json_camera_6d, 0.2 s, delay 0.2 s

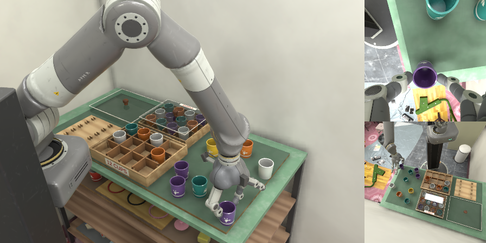R 138 254 1021, 5 85 53, 76 -37 53, 49, tips 0 -38 176, 30 126 155, 0 34 178, -30 126 155. Base. Camera 835, -5 -85 -52
{"arm": {"position": [0.138, 0.254, 1.021], "rotation": [-0.645, -0.377, 0.665, 0.762, -0.374, 0.528], "gripper": 0.049, "thumb": [0.000, -0.038, 0.176], "index": [0.030, 0.126, 0.155], "middle": [0.000, 0.034, 0.178], "ring": [-0.030, 0.126, 0.155]}, "base": [0.000, 0.000, 0.000]}

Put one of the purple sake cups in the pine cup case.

{"arm": {"position": [0.138, 0.252, 1.020], "rotation": [-0.645, -0.377, 0.665, 0.762, -0.374, 0.528], "gripper": 0.032, "thumb": [0.000, -0.029, 0.174], "index": [0.030, 0.126, 0.156], "middle": [0.000, 0.023, 0.175], "ring": [-0.030, 0.126, 0.156]}, "base": [0.000, 0.000, 0.000]}
